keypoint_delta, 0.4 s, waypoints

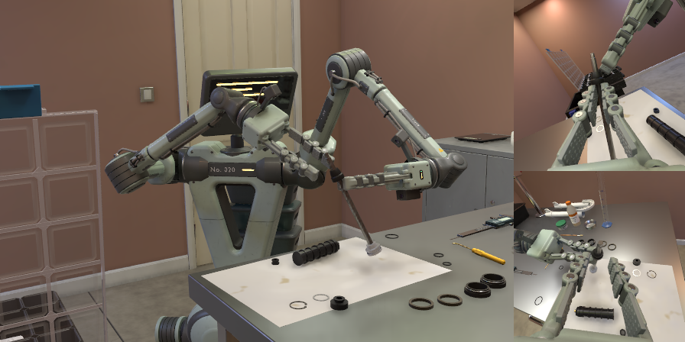R 107 191 1052, 69 49 -53, -71 36 -60, 35. L 166 226 1037, -91 -1 -43, -42 21 88, 9. Camera 402, -1 19 98, 100 3 0

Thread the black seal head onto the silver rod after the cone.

R476551507486513485481498485 L500500500503498493496501508
